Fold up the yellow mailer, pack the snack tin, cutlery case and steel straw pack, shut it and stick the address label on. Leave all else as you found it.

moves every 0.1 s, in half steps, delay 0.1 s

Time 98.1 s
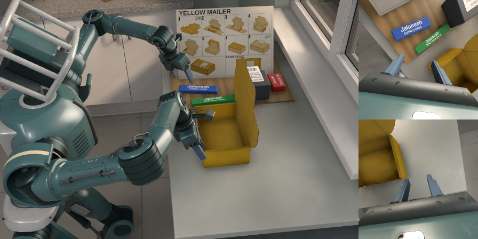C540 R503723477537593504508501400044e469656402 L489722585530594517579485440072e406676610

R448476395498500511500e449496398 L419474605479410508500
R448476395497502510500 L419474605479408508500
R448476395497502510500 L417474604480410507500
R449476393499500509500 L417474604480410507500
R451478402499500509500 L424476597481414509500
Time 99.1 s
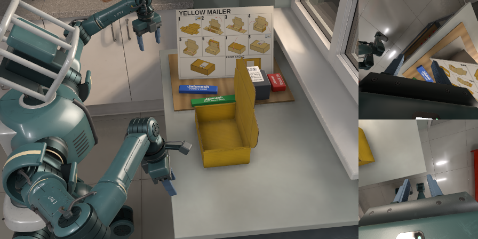C540 R482712436526596502508500400044e444659363 L456711627503600505578494562072e387688612

L489496514497488501500
L489498514497488501500
L489498514497488501500
L489496514497488501500
L489496514497486501500
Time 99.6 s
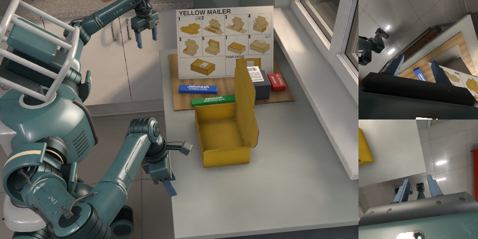C540 R482713436526597502508500400044e444659363 L453710631501600503571497571072e386688612

Re498500499 L489496514497486501500e496490500
L489496514497488501500e496488500
L486496515496488502500e496490500
L487496513497488501500e500496500
L492496509499492502500e500500500
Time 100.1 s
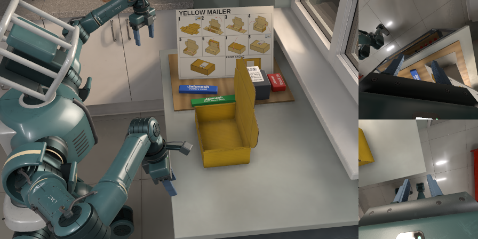C540 R482713436526597502508500400044e444659363 L450709635500600500562500578072e385686612

L498498503500496500500e503498499
Le501498498
Le500500500
Le501500498
Le501500498
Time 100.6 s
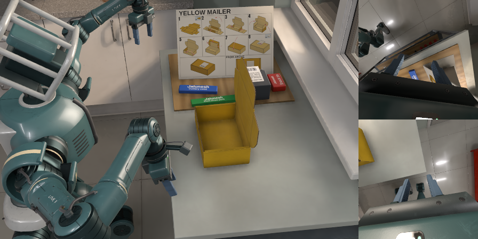C540 R482713436526597502508500400044e444659363 L449709636500600500559500581072e385686612

Le501498498
hold
hold
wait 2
R498500499
R496498500
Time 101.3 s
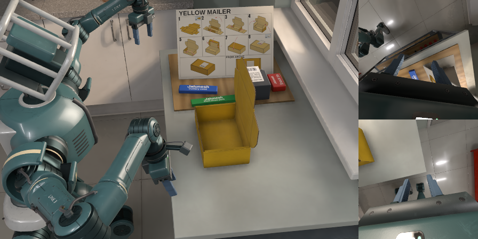C540 R482713436526597502508500400044e444659363 L449709636500600500559500581072e385686612

hold
R500498500
hold
hold
B500500499
B499503496
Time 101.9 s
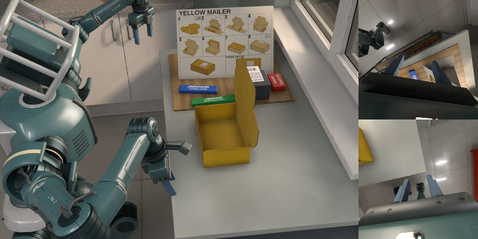C540 R482712436526597502508500400044e444659363 L449709636500600500559500581072e385686612

B499507490
B498511482
B497515475
B496519469
B496523464
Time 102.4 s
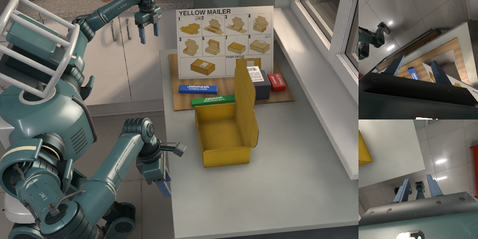C540 R478712435526597500502500400044e437659364 L457709637500600500564500577072e391686616

B496526458
B496529453
B495532449
B495535445
B494536442
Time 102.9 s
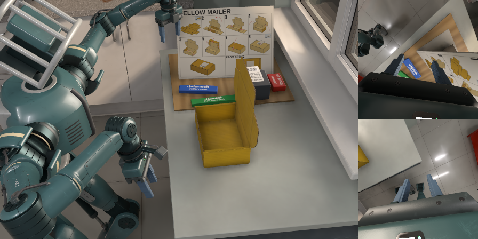C540 R467712435526597496485500401044e416659371 L480709637500600500576500565072e410686627

B494538439
B494539438
B495539437
B495539437
B495539437
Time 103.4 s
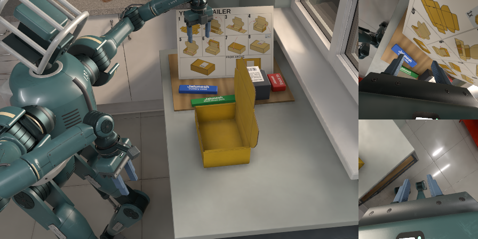C540 R450712438524597490461500408044e383659391 L513709630500600500590500544072e446686639

B494539438
B494537440
B495535443
B495533447
B495531451
